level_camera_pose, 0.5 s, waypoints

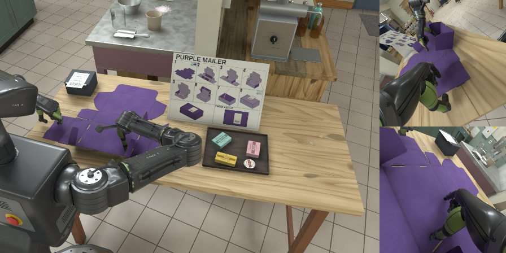R -236 1037 973, 0 100 1, -32 -1 95, 68, tips 15 -11 123, 15 101 125, 6 44 74, -10 40 66, -22 39 59. L -550 1034 1044, 10 99 -2, -97 10 22, 29, tips 16 -16 107, 16 -78 108, 6 -43 74, -10 -40 66, -21 -39 60. Base. Camera 1051, 3 70 71, 100 -5 0
R441759493500600501468499595068t500500500i500500500m500500500r500500500l500500500 L363759511510599498403510522029t500500500i500500500m500500500r500500500l500500500 B500500500

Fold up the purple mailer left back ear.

R441761492501600499468501595053t501503500i501490502 L374737523510599499401510510029t501500500l501500499
